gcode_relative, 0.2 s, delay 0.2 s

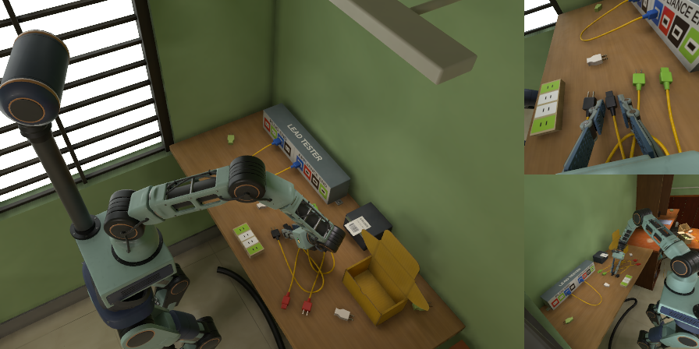R 514 -116 24, 2 67 -74, 100 -3 0, 31. Base. Camera -63 -806 1378, 35 54 -76, 85 -53 1

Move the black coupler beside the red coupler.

G91 G1 X0.0 Y0.0 Z0.0 A0.0 B0.0 C0.0 S1.0
